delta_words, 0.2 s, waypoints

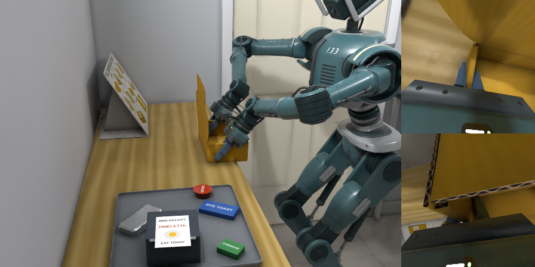R 16 597 1501, -60 79 -8, 14 1 -99, 30. L 51 598 1274, -61 79 -8, -12 0 99, 9. Base. Camera 1425, -1 38 93, 100 1 0

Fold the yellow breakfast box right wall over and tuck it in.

R right 20 up 31 away 3 tipnear 1 L right 1 down 5 near 1 tipaway 0 close 5 B500500500
